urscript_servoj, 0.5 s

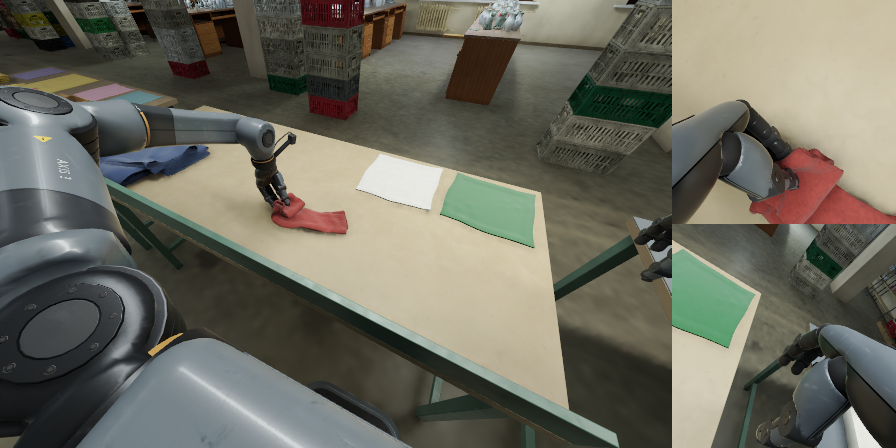R joints 108 108 -102 111 -98 62 -133, 529 -365 1000, 0 0 -100, 94 -33 0, 70, tips 17 4 123, 27 90 125, 6 90 124, -16 90 121. L joints 85 87 -108 79 -71 65 -106, 541 400 830, -18 -54 -82, -26 -78 57, 5, tips 16 -32 125, 24 -53 125, 6 -53 126, -13 -48 121. Torso joints 561. Base. Head 24 48. Camera 122 32 1314, 61 27 -74, 41 -91 0
servoj([1.8782, 1.8810, -1.7811, 1.9287, -1.7123, 1.0834, -2.3244]) # right
rq_move(69) # right
set_thumb([0.017, 0.004, 0.123]) # right
set_index([0.027, 0.090, 0.125]) # right
set_middle([0.006, 0.090, 0.124]) # right
set_ring([-0.016, 0.090, 0.121]) # right
servoj([1.4879, 1.5120, -1.8832, 1.3775, -1.2380, 1.1349, -1.8447]) # left
rq_move(243) # left
set_thumb([0.016, -0.032, 0.125]) # left
set_index([0.024, -0.053, 0.125]) # left
set_middle([0.006, -0.053, 0.126]) # left
set_ring([-0.013, -0.048, 0.121]) # left
set_torso([0.561])
set_base([0.000, 0.000, 0.0000])
set_head([0.4203, 0.8375])

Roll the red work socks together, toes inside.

set_index([0.027, 0.090, 0.124]) # right
set_ring([-0.016, 0.091, 0.121]) # right
servoj([1.4787, 1.5070, -1.8720, 1.2813, -1.2550, 1.1507, -1.9164]) # left
rq_move(255) # left
set_thumb([0.022, -0.074, 0.105]) # left
set_index([0.022, -0.031, 0.114]) # left
set_middle([0.006, -0.039, 0.119]) # left
set_ring([-0.012, -0.048, 0.121]) # left
set_base([0.000, 0.000, 0.0003])
set_head([0.4217, 0.8377])
